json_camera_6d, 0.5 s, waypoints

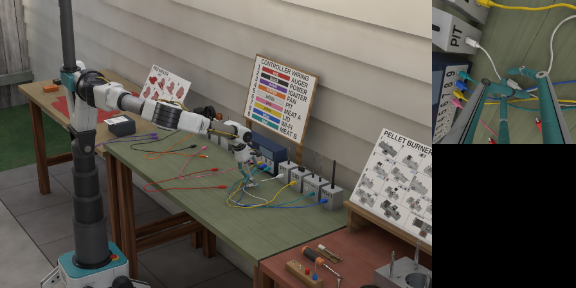R 179 166 2907, 38 75 53, -81 56 -21, 44, tips 0 53 154, 15 9 199, -13 7 199. Base. Camera 1330, 0 -92 -40
{"arm": {"position": [0.179, 0.166, 2.907], "rotation": [0.452, 0.352, -0.820, -0.806, 0.556, -0.205], "gripper": 0.044, "thumb": [0.000, 0.053, 0.154], "index": [0.015, 0.009, 0.199], "middle": [-0.013, 0.007, 0.199]}, "base": [0.000, 0.000, 0.000]}

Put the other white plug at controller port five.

{"arm": {"position": [0.161, 0.172, 2.908], "rotation": [0.452, 0.351, -0.820, -0.806, 0.555, -0.207], "gripper": 0.050, "thumb": [0.000, 0.053, 0.154], "index": [0.015, 0.009, 0.199], "middle": [-0.020, 0.014, 0.202]}, "base": [0.000, 0.000, 0.000]}
